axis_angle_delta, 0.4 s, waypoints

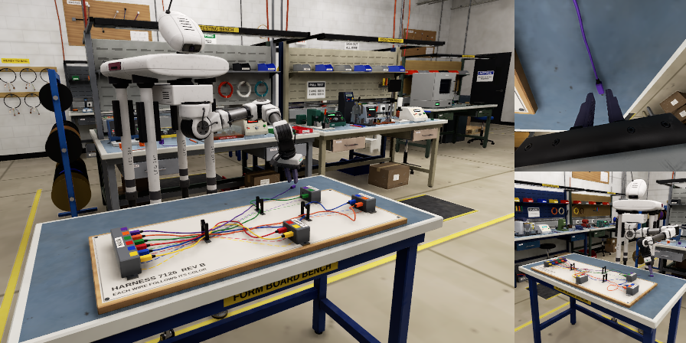R 576 250 39, -6 33 -94, -98 -20 -1, 21. Base. Camera 1488 -805 437, -71 66 -25, 68 73 -1

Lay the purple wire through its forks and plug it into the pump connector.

position: -0.2 -0.1 -2.2
base: 0.0 0.0 0.0
